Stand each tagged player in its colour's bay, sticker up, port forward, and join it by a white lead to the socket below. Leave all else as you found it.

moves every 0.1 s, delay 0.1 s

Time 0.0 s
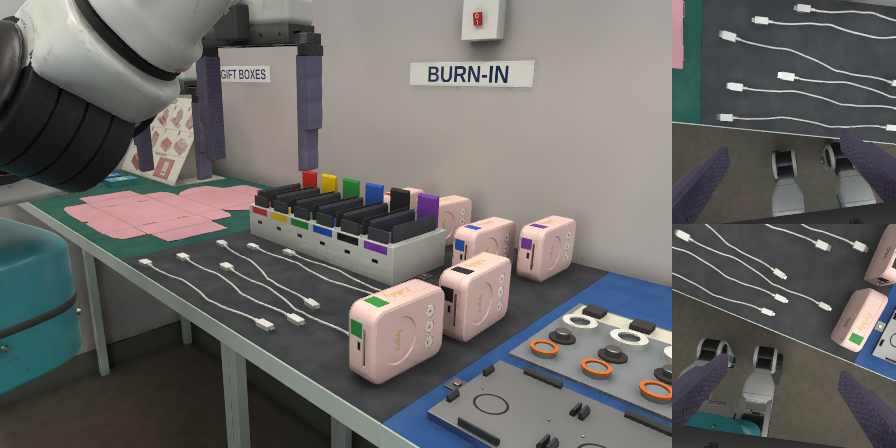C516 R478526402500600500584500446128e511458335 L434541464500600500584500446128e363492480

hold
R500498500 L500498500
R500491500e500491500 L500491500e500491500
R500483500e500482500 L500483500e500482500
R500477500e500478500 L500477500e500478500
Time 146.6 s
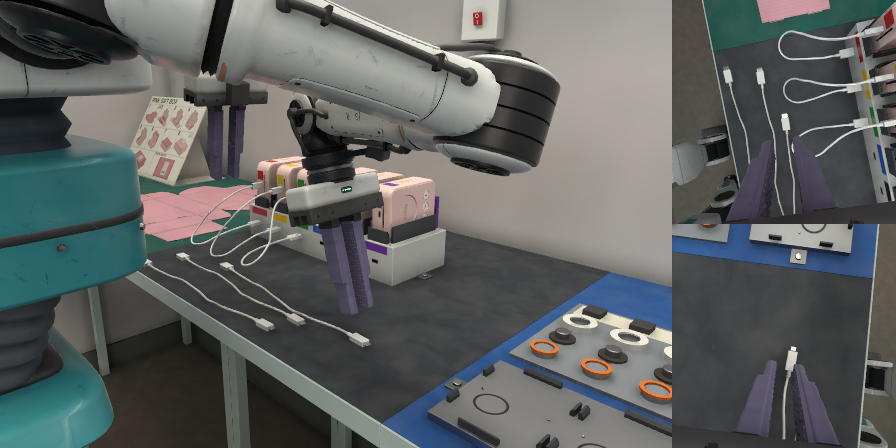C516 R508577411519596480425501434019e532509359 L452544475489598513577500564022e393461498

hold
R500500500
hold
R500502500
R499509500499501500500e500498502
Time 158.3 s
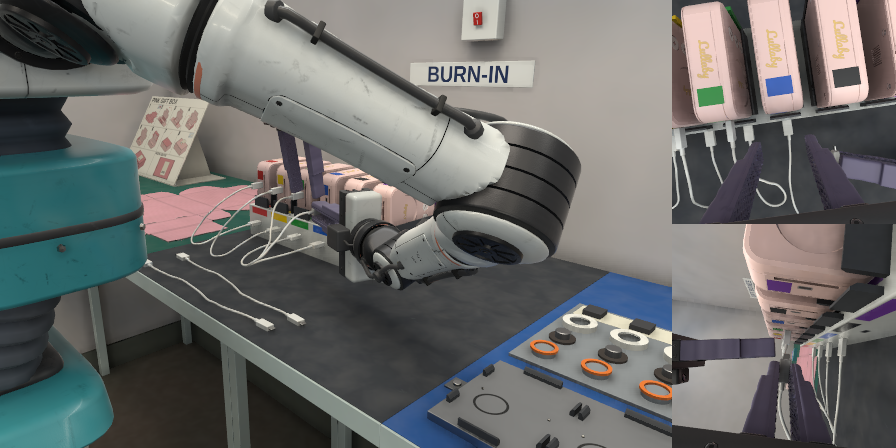C516 R492558471458500591500600500012e529521345 L487551485514598512568500427050e407465494

R501502533 L486460503e481483501
R508501521 L487470504e484488501
R507501509 L492483503e491493500
R502500503
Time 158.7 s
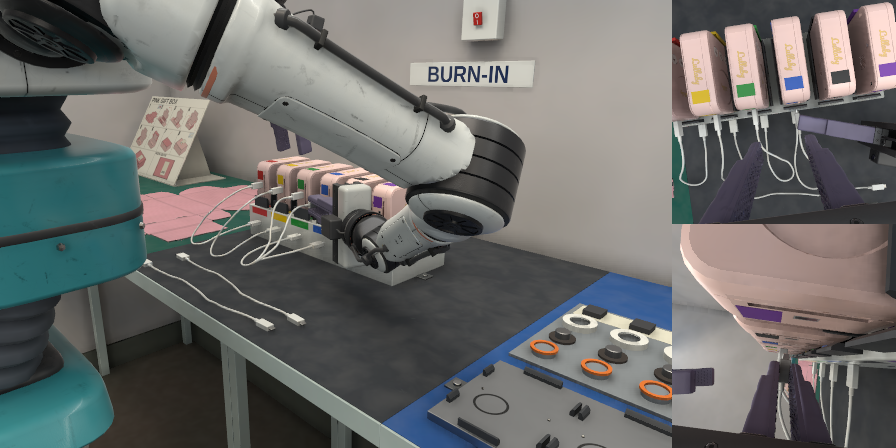C516 R491559486458501591500600499012e526521360 L481533486514598512568500427050e399457495

hold
hold
hold
hold
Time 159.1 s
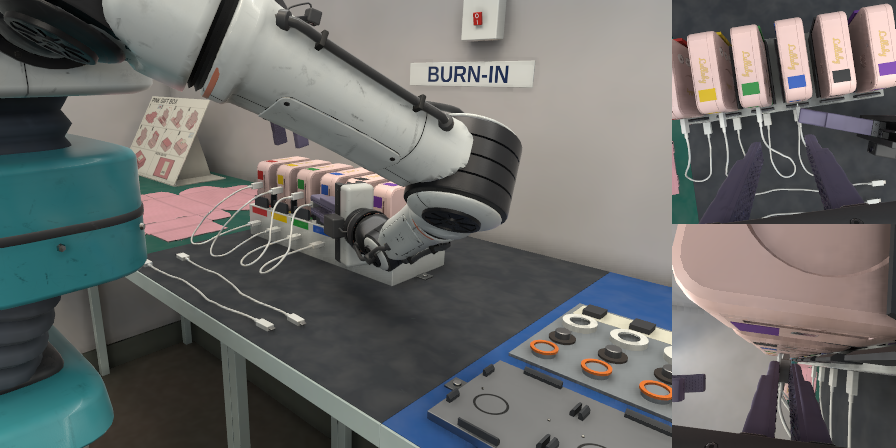C516 R492559487459501591500600499012e526521360 L480532486513598512568500427050e399457495

R501500499
R502499500
R503499501
R503500503
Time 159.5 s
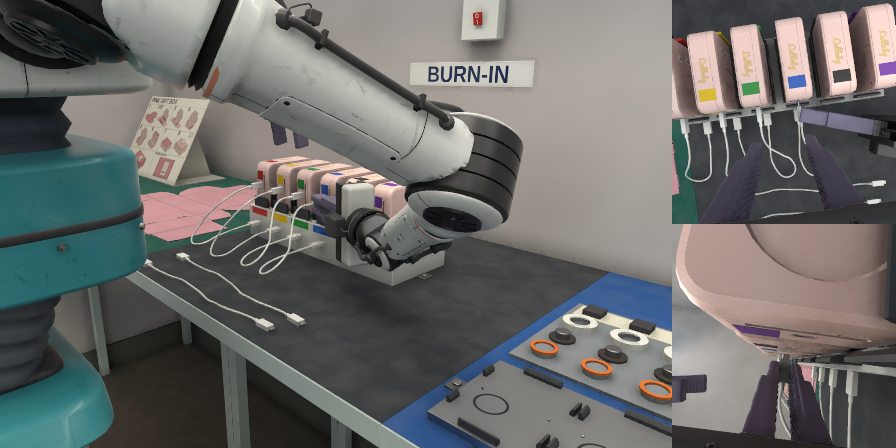C516 R492559486459501591500600499012e526521360 L480532486513598512568500427050e399457495

R505501504500500499500
R506500505
R508500506
R510500508
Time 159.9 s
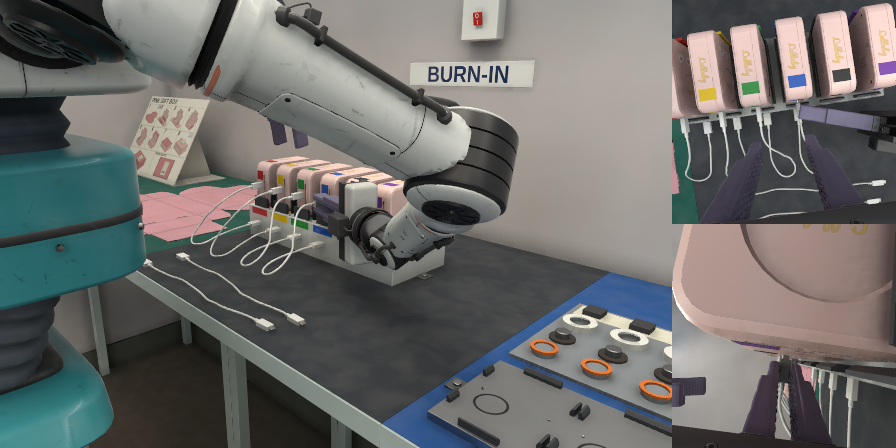C516 R493558487457501590501600500012e526520362 L480532486513598512568500427050e399457495

R513500509
R511500508
R512501508
L501501501
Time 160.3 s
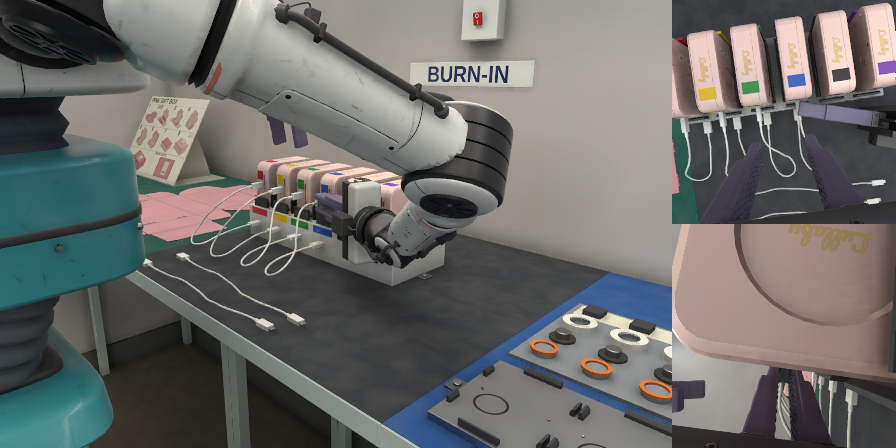C516 R493558488456501590500600500012e526519364 L480531486513598512568500427050e399457495

hold
hold
R507500505
R502500502
R500500501
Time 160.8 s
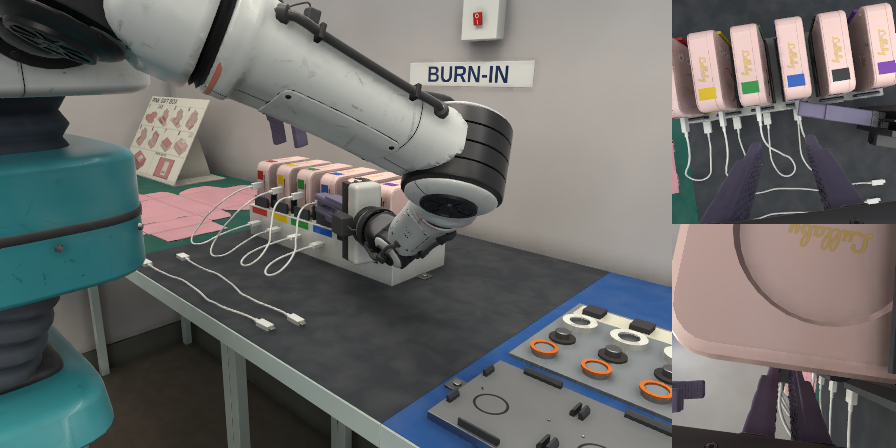C516 R493558488456501590501600499012e526519364 L480531486513598512568500427050e399457495

R499500500500501500511
hold
hold
hold
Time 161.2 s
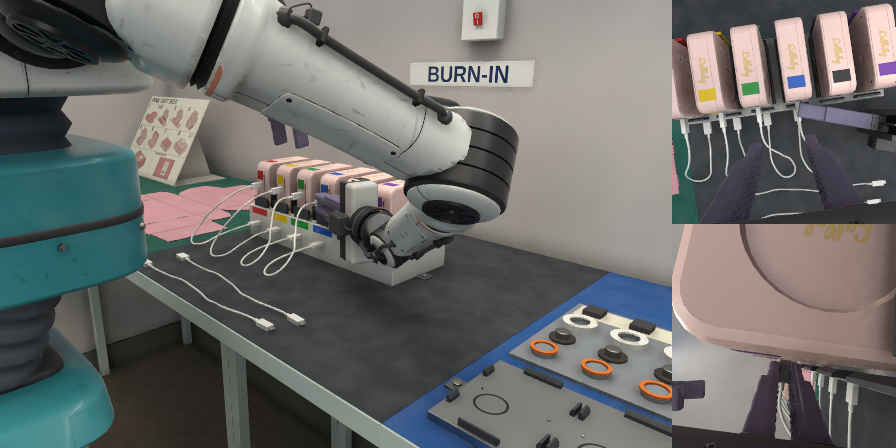C516 R493558488458501591501600499012e526520362 L480532486513598512568500427050e399457495

hold
R500500499
hold
R500500500
